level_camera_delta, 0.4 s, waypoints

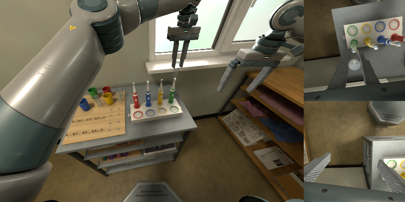R 378 284 366, 0 100 0, -100 0 -1, 128. L 134 237 515, -1 100 0, -98 -1 -19, 31. Base. Camera 1323, 0 70 71, 100 0 0

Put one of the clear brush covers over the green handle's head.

R500500500500500500500 L500545500501500500494 B500500500
